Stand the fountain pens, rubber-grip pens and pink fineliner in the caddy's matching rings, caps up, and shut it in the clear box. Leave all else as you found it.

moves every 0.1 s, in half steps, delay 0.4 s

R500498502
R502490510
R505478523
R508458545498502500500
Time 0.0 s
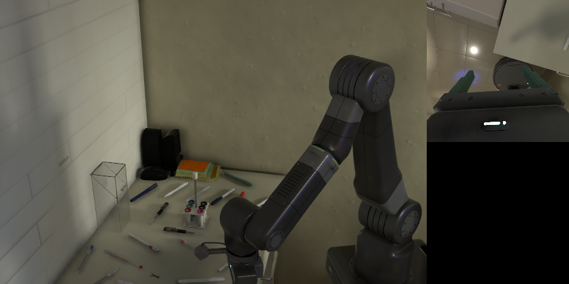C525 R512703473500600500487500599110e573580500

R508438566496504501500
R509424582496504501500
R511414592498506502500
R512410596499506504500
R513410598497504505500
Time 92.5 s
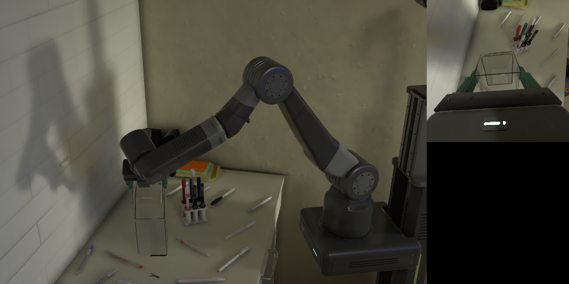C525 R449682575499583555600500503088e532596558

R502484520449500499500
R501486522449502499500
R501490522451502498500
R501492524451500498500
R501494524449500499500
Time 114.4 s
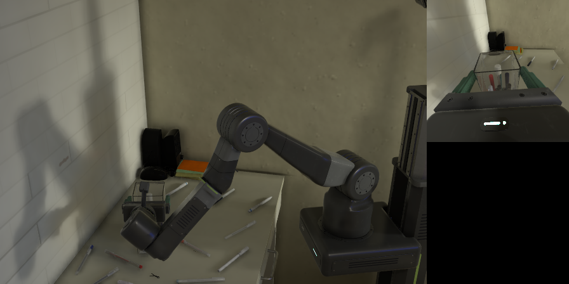C525 R449693574498522598600500502100e515622540

R501524512434500498500
R501522512434500498500
R502520508438500499500
R501516504445500499500
R500510502461500500483
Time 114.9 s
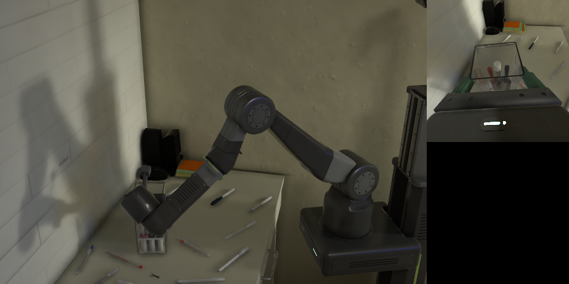C525 R449698576498557582600500502100e520612546

R500502502482500500500
R502500500
hold
hold
hold
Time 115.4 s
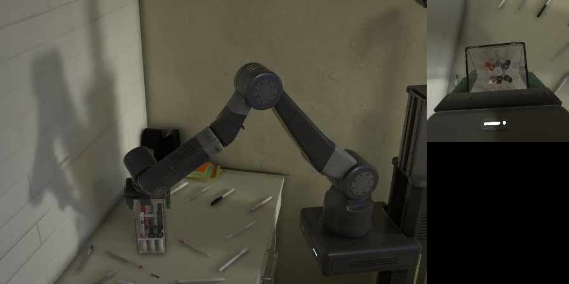C525 R449702578499587549600500502100e526601558

R502498502500500500493
R502498502500500500504
hold
hold
hold
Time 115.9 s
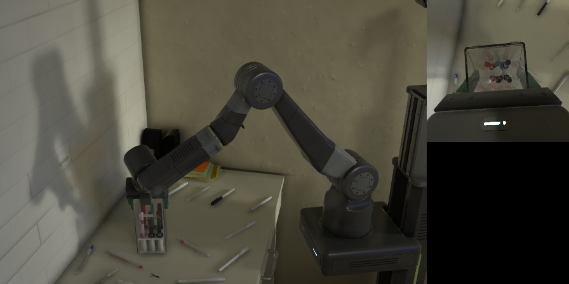C525 R449702577499588548600500502088e526601558

hold
hold
hold
hold
R503500503
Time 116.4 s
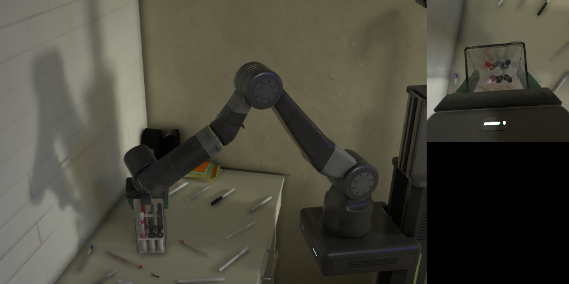C525 R449702577499588548600500502088e526601559

hold
hold
hold
R500478502
R499456504500496500500
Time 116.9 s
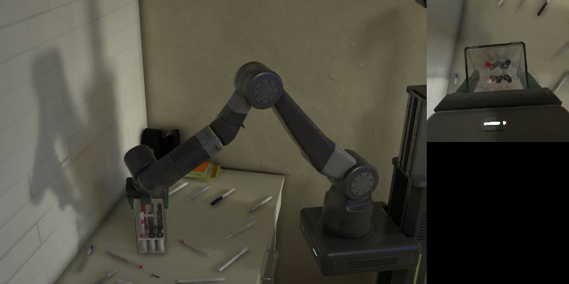C525 R449702578499588548600500502088e526601559

R485442515500482500500
R469444529500464500500
R458460542500450502500
R453476547500444502500
R453488547502442500500
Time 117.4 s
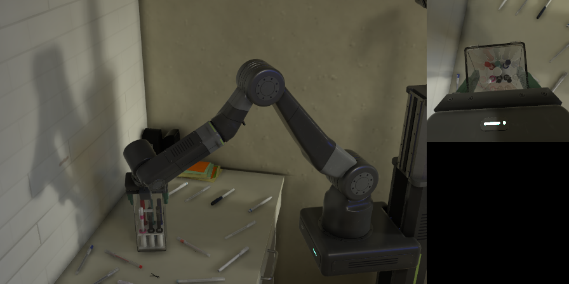C525 R448697578498588548600500505088e528599559

R450490545502440500500
R454494544500440500500
R457496546500442500500
R457500546500442500500
R456504544500440502500
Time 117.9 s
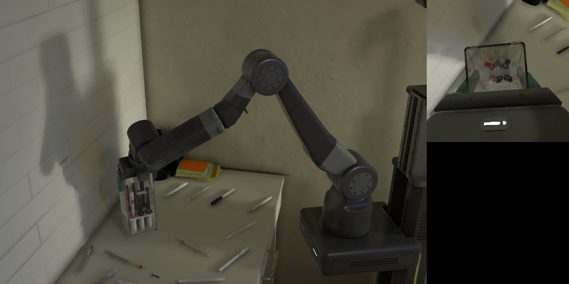C525 R436690590476588542586500550088e531595567

R454512544500442502500
R456520542502446500500
R462532533502462500500
R470540521502478502500
R479536508
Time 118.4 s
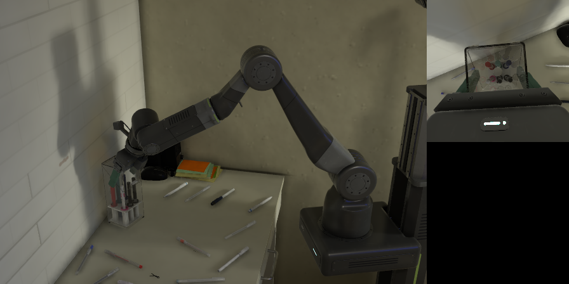C525 R424691602458588522547501588088e529595577

R486526503500498500500
R494512499
hold
R504498499
hold
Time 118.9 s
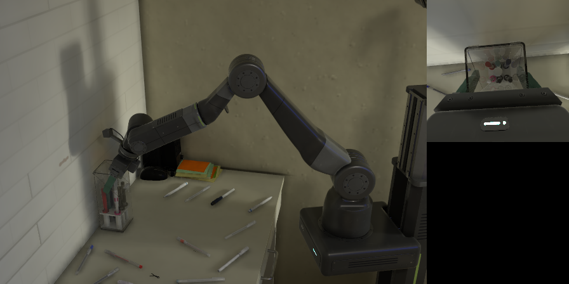C525 R415701608454588512525500597088e521603583

R504500499500500500522
hold
hold
R502500500
hold
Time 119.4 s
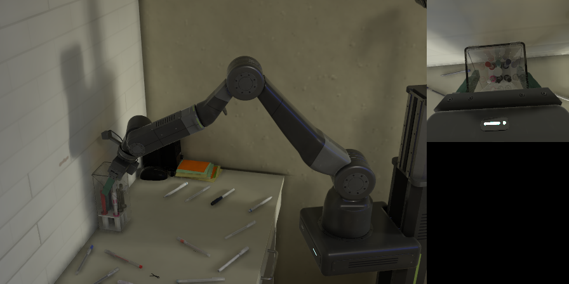C525 R414702608453588512525500597088e519604583

hold
R504494499
R512478498
R523460493
R533440491
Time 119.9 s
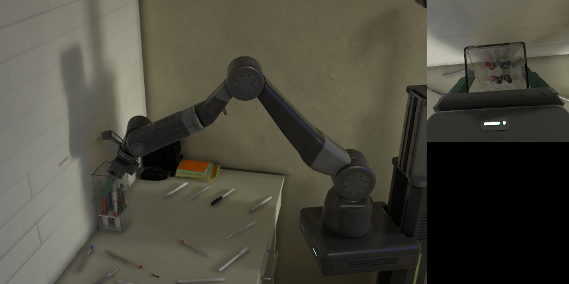C525 R414703608453588512525500597110e519604583

R539426490
R543420489
R543420489
R543422491
R541428491
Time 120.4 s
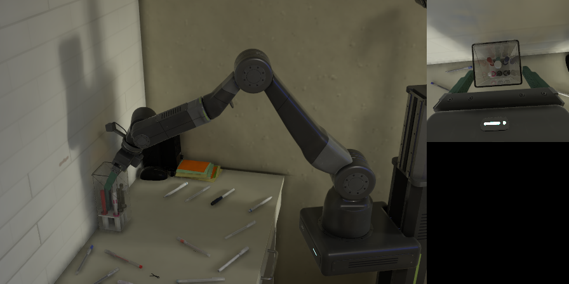C525 R419693607453588512525500597110e525599583

R533442491
R521458493
R511478496
hold
R502500500
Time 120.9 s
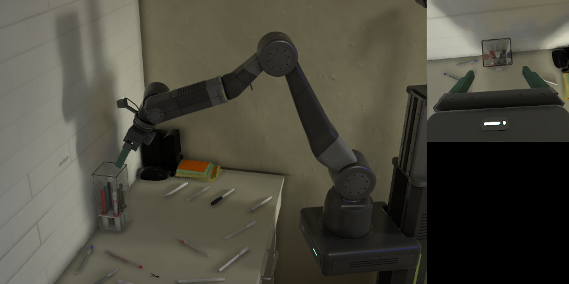C525 R430673604453588512525500597110e540587581

hold
hold
hold
hold
R502498498
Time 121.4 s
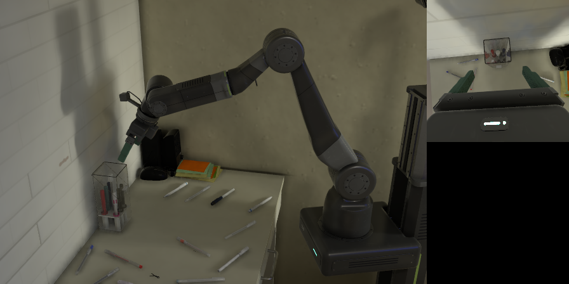C525 R432670604454588512525500597110e544585581

hold
hold
hold
hold
hold
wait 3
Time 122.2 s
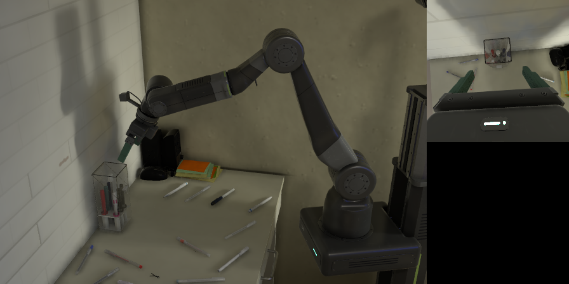C525 R432670604453588512525500597110e544585581

hold
hold
hold
hold
hold
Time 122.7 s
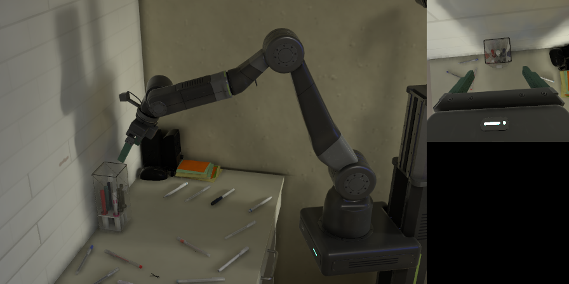C525 R432670604453588512525500597110e544585581

done
